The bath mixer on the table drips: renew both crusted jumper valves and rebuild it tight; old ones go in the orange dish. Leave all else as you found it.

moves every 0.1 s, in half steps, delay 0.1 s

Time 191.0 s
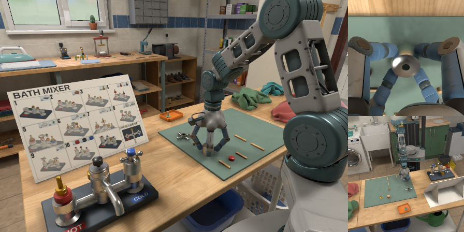C524 R537609422500600500514500599043t500469657i531500657m500531657r469500657e564496376

Rt500511496
hold
hold
R500482500
R500460500
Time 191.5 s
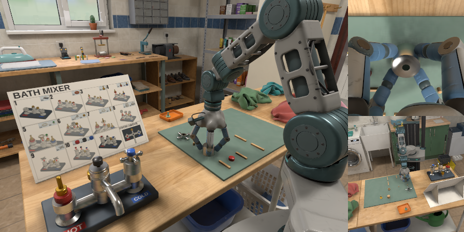C524 R537608422500600500514500599043t500469656i531500657m500531657r469500657e564496375

R497428497
R491406492
R472396479
R452402462e511484454
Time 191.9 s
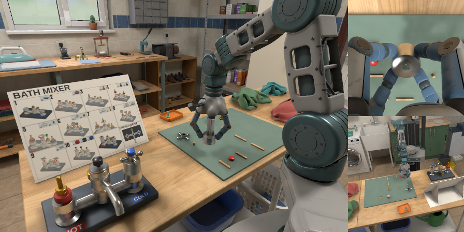C524 R535594421500600501514499599042t500469656i531500657m500531657r469500657e567492369

R426422442
R410444427
R397456420
R397460420
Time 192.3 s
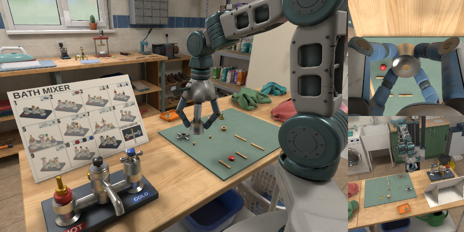C524 R517578407500600501514499599042t500469656i531500657m500531657r469500657e566489359

R400460420
R400462420
R398464419
R398468419
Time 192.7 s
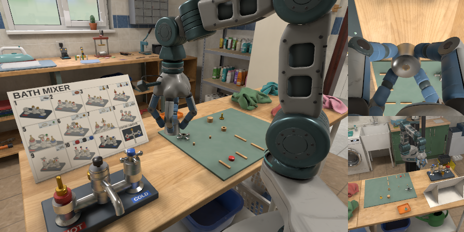C524 R499571392501600501514499599042t500469656i531500657m500531657r469500657e560489356

R397478417
R395488418
R394494417
R396498416
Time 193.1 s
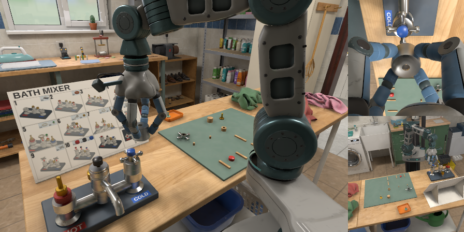C524 R474566373501600500514499599042t500469656i531500657m500531657r469500657e542490352

R396500416
R395500418
R398502419
R402504420e414526474
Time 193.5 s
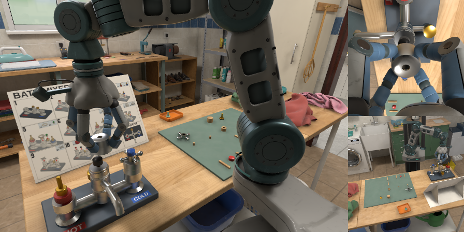C524 R455566358501600500514500599042t500469656i531500657m500531657r469500657e528492349

R414514431
R432526445
R458544467
R481556484
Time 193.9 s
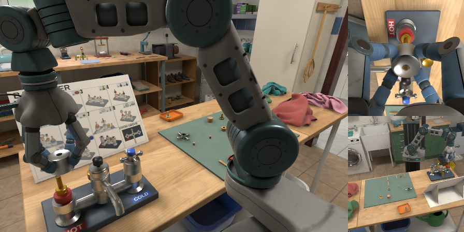C524 R438572344501600500514500599042t500469656i531500657m500531657r469500657e509498343

R496554498
R501542502
R501524502
hold
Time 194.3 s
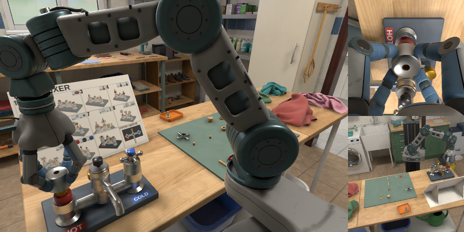C524 R438581344501600500514500599042t500469656i531500657m500531657r469500657e508499343

hold
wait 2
R500504500
R500508500
R502510499
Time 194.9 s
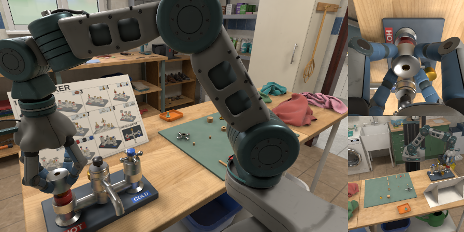C524 R438581344500600500514500599042t500469656i531500657m500531657r469500657e508500343

R502510499
R500510500
R500510500
R500510500
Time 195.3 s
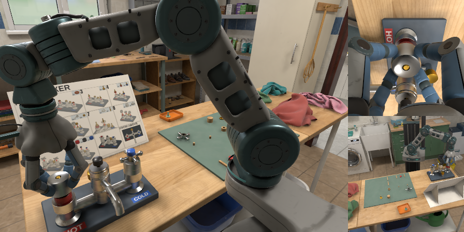C524 R438583344500600500514500599042t500469656i531500657m500531657r469500657e507500343

R500510500t500510497i483499493m500482492r518499493
R500510500
R500510500
R500510500
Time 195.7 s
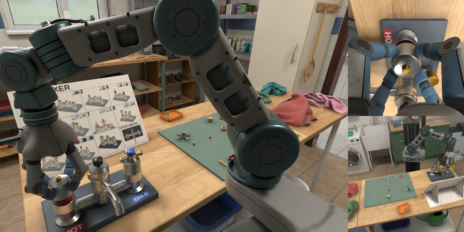C524 R437586344500600500514500599043t500469657i531500657m500530657r469500657e506501343

R501510502
R501510502i483499493r518499493
R502510499i483499493r518499493
R500510500i483499493r518499493
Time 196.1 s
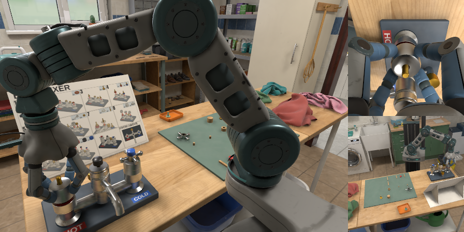C524 R438588344500600500514500599043t500469657i531500657m500530657r469500657e506501343

R500510500i483499493r518499493
Ri483499493r518499493
Ri483499493r518499493
Ri483499493r518499493
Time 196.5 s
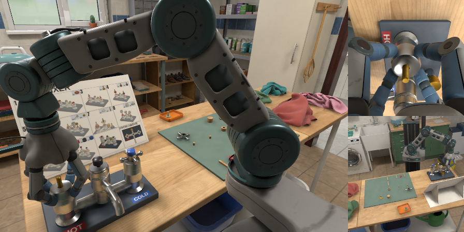C524 R438590344500600500514500599043t500469657i531500657m500530657r469500657e506501343

Ri483499493r518499493
Ri483498493r518498493
R500500500500498500500t500505499i491499497m500491497r509499497
R500500500500496500500t500501500i499500500m500501500r500500499
Rt500498500i502500500m500502500r498500500
R500500500500498500500t500496500i504500500m500504500r496500500
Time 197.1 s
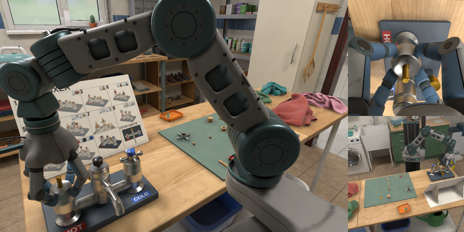C524 R438590344500600500512500599046t500468657i532500657m500532657r468500657e506501343

R501490502t500494500i506500500m500506500r494500500
R501472502t500494500i506500500m500506500
R500448500t500497500i504500500m500504500
R499428498500502500500
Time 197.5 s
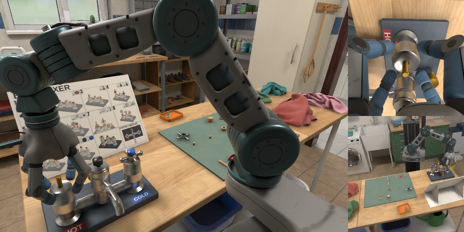C524 R438584344500600500512500599058t500462657i538500657m500538657r462500657e507500343

R505422506
R517432523500502500500
R533452548500502500500
R552474576
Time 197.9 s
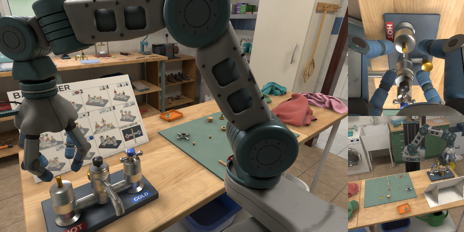C524 R441571348500600500513500599058t500462657i539500657m500539657r462500657e513496344

R569488596
R576496606
R578498609
R578500609
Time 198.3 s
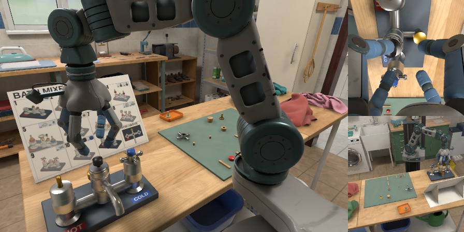C524 R454569367500600500514500599058t500462657i539500657m500539657r462500657e522494350

R578500609
R578502609
R578508609e545506540
R577516608
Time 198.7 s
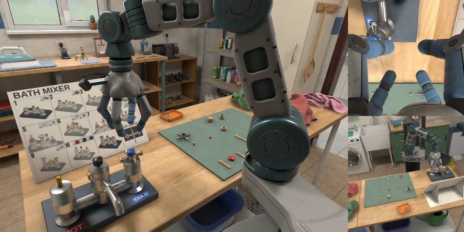C524 R470569389500600500513500599058t500462657i539500657m500539657r462500657e534493358

R576524606
R574532605
R574536605
R576536606
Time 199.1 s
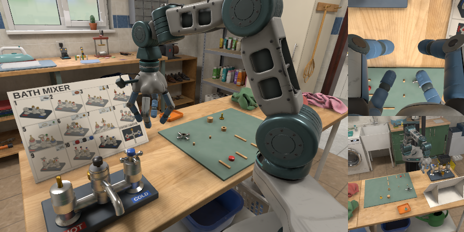C524 R488576414500600500513500599058t500462657i539500657m500539657r462500657e542495369

R573534606
R574534605
R573536603
R571536597
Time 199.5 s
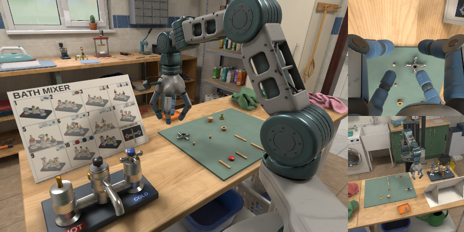C524 R503583436500600499513501599058t500462657i539500657m500539657r462500657e546500381

R559538584
R546542566
R528544542
R513546518
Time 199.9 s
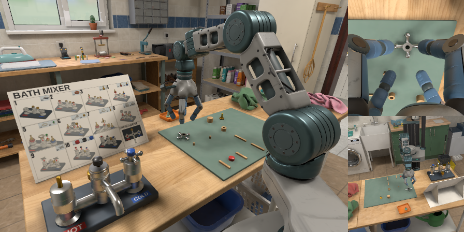C524 R513592450500600499514501599058t500462657i539500657m500539657r462500657e547507390

R503536503
R500518500
hold
hold
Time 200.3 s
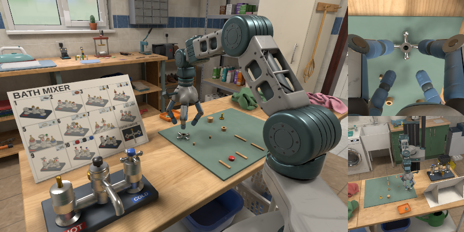C524 R514597451500600500514500599058t500462657i539500657m500539657r462500657e547508391

hold
R499520498t500504500i495500500m500495500r504500500
R499542498
R500560500t500504500r504500500
R500560500t500504500i495500500m500495500r504500500
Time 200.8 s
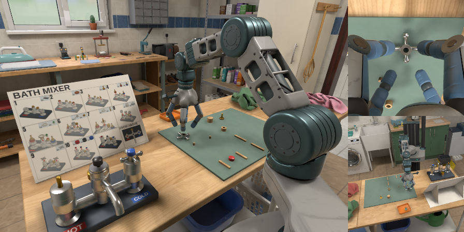C524 R514602451500600500514500599051t500465657i535500657m500535657r465500657e546510393

R500552500t500504500r504500500
R500536500t500501499i497500499m500497499e501518510
R500518500t500505498i491500497m500491497r509500497
Rt500501500i497500499m500497499r502500499
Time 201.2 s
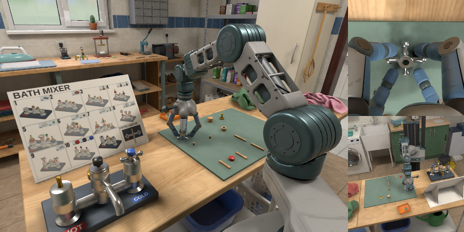C524 R514611451500600500514500599044t500469657i531500657m500531657r468500657e545513395

Rt500506499i492500497m500491497r508500497
Rt500508497i488500495m500488495r512500495
Rt500500501i500500501m500500501r500500501
Rt500500502i502500503m500502503r498500503
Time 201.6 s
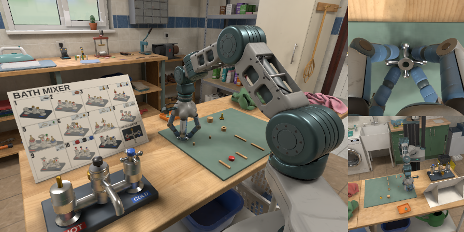C524 R514612451500600500514500599026t500476655i521500653m500521653r478500653e546514395

R500500500i509500504m500509504r491500504
Rt500502501
Rt500504500
Rt500505500
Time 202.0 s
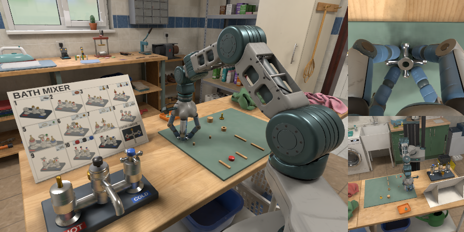C524 R514612451500600500514500599034t500474657i528500657m500528657r471500657e546514395

Rt500505500
Rt500505500
Rt500505500
Rt500502499i497500499m500496499r503500499
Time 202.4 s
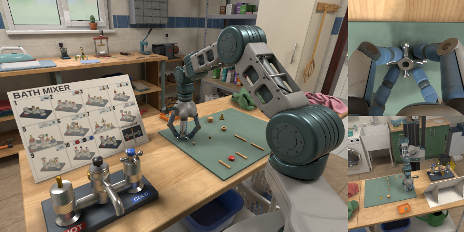C524 R514612451500600500514500599030t500480658i529500657m500529657r470500657e546514395

Rt500504497i491500497m500490497r509500497
Rt500507495i484500494m500484494r516500494
Rt500509495i484500493m500484493r516500493
Rt500509496i487500494r513500494
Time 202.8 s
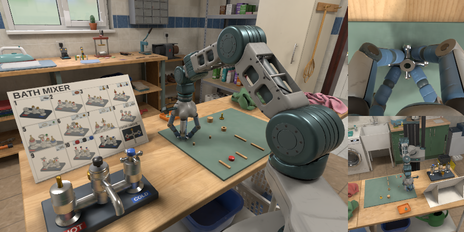C524 R514612451500600500514500599021t500483655i522500655m500523656r477500655e546514395

Ri491500496m500487493r509500496
Rm500487494
hold
hold
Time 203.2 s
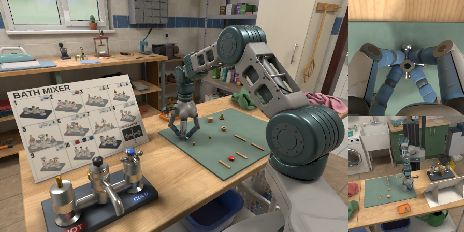C524 R514612451500600500514500599019t500484655i519500654m500522655r480500654e546514395

R500480500
R500456500
R497422497
R492400488
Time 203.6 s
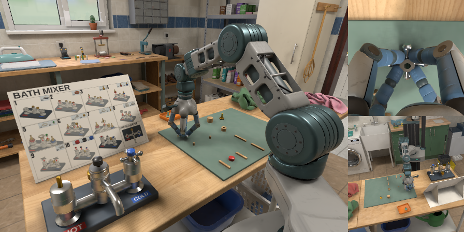C524 R514606451500600500514500599019t500484655i519500654m500522655r480500654e547510393

R476394466
R456404440
R438428413
R427448397
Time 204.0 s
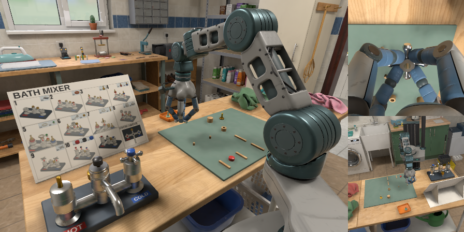C524 R507586442500600501514499599019t500484655i519500654m500522655r480500654e546501382

R423460389
R422462388
R422462388
R420462389e479486454
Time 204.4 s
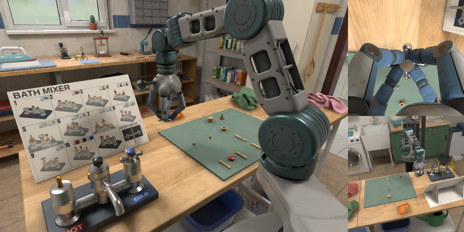C524 R492577419500600501514499599019t500484655i519500654m500522655r480500654e542495369

R420464389
R422468388
R421476386
R421486386
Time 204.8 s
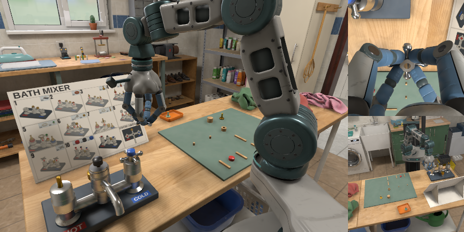C524 R477571399500600501514499599019t500484655i519500654m500522655r480500654e538493362

R421492386
R418498386
R418500386
R418500386
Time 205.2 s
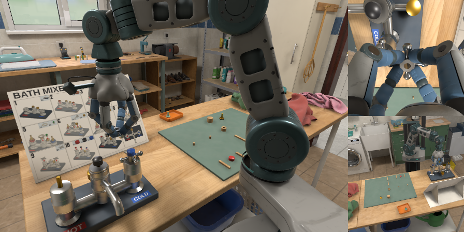C524 R461569376500600500514499599019t500484655i519500654m500522655r480500654e529493354

R423500389
R428502395
R440508412
R453514433
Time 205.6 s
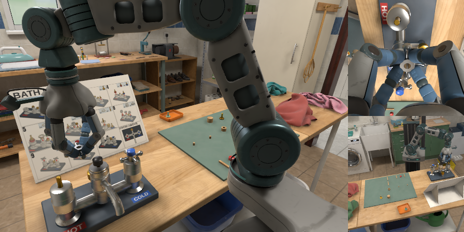C524 R443569350501600500514500599019t500484655i519500654m500522655r480500654e513496344

R472526461
R488532484
R497522497
R500508500
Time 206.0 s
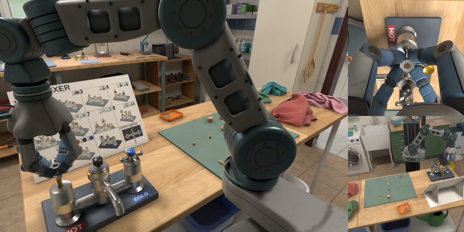C524 R437575343500600500514500599019t500484655i519500654m500522655r480500654e508498341

hold
hold
hold
R501502502
R501506502
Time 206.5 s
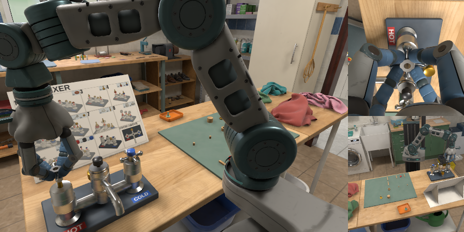C524 R437575343500600500514500599019t500484655i519500654m500522655r480500654e508498342

R501510502
R500510500
R500510500i491499496r508499496
R500510500i491499496r508499496
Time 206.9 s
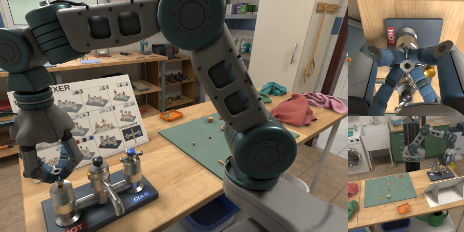C524 R437578343500600500514500599019t500484655i519500654m500522655r480500654e508498342

R501512502i491499496r508499496
R501512502i491499495r509499496e500508506
R500510500i491499495r509499496
R500510500i491499495r509499496
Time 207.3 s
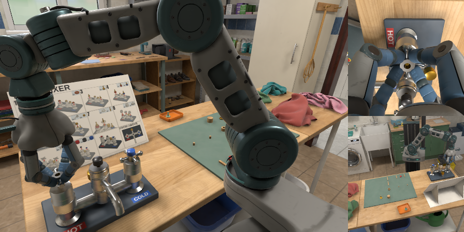C524 R437580343500600500514500599019t500484655i519500654m500522655r480500654e508499342

R500510500i491499496r509499496
R502510499i491499496r509499496
R503510500i491498496r509498496
R500510500i491498496r509498496
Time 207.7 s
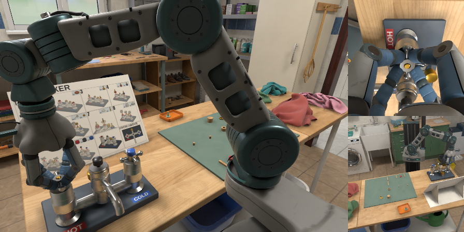C524 R438582343500600500514500599019t500484655i519500654m500522655r480500654e508500342

R500508500i491498495r509498496
R500504500i491498495r509498496
Ri491498495r509498496
Ri491498496r509498496
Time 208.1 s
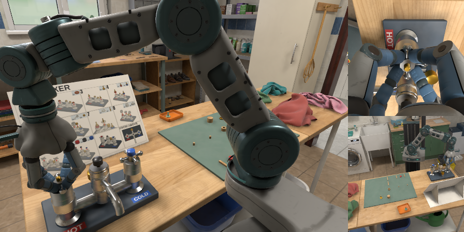C524 R438583343500600500514500599019t500484655i519500654m500522655r480500654e507500343

Ri491498496r509498496
Rt500506497i493499497m500490496r507499497
Rt500502499i498500499m500497499r502500499
R500500500500498500500t500499500i501500500m500501500r499500500
R500500500500496500500t500497500i503500500m500503500r497500500
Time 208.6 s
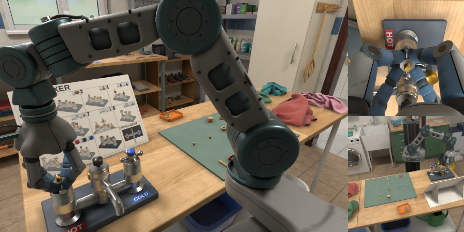C524 R437583343500600500513500599020t500484655i520500654m500523656r480500654e507500343

R500496500t500497500i503500500r497500500
R500482500
R501464502t500495500
R505446503500502500500t500494501i502500502m500500501r498500502
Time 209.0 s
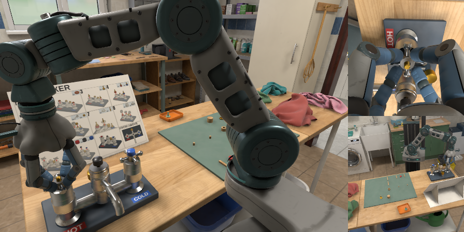C524 R437580343500600500512500599027t500480656i523500654m500525656r477500654e508499342

R516438510500504500500t500494501i503500502m500501501r497500502
R543450526t500496501i504500502r497500502
R573468542t500497501i503500502m500501501
R598484555m500501501r498500501
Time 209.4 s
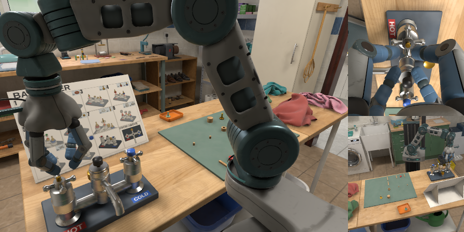C524 R443570347500600500514500599033t500474657i526500656m500526657r474500656e513496343

R610494563m500501501
R614498568
R614500568
R616500567
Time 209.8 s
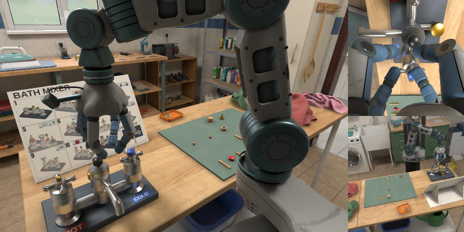C524 R466569360499600500513500599035t500473657i527500658m500527658r473500657e534491349

R616500567
R616504567
R614510565
R613518567
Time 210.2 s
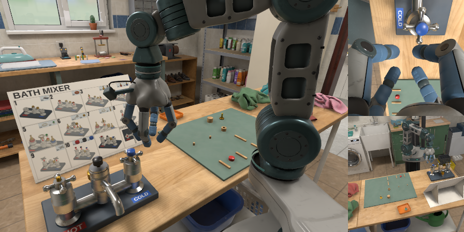C524 R493570375499600500513500599035t500473657i527500658m500527658r473500657e559488351

R613524567
R611528565
R610530563e558500500
R610532563
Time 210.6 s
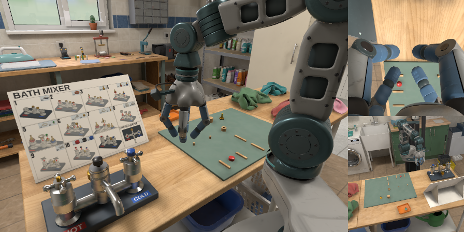C524 R513575387499600500513500599035t500473657i527500658m500527658r473500657e570488350

R613534564
R611534565
R609534565
R606534562
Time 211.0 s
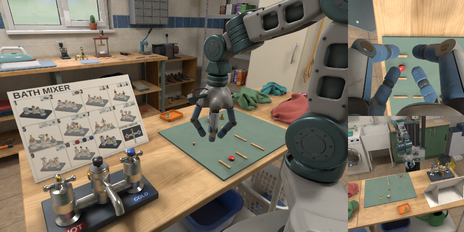C524 R536582400500600500513500599035t500473657i527500658m500527658r473500657e579488350

R595534555
R575538544
R554542532
R528544518
